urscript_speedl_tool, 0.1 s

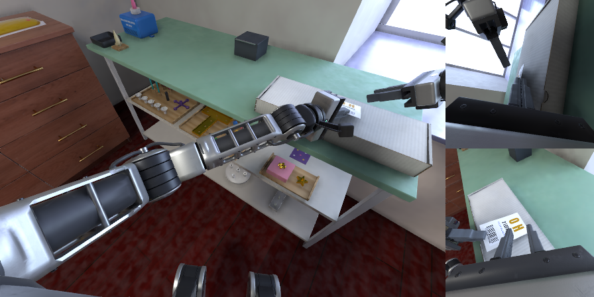R 411 292 424, -44 64 62, 81 0 58, 29. L 318 319 385, 87 23 43, -15 97 -21, 0. Base. Camera 406, 0 77 64, 100 0 0

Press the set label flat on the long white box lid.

speedl(in_tool([0.003, -0.015, 0.028, 0.00, 0.00, 0.00]), a=5) # right
rq_move(188) # right
speedl(in_tool([-0.002, 0.014, 0.004, 0.00, 0.00, 0.00]), a=5) # left
rq_move(255) # left
set_base([0.000, 0.000, 0.00])
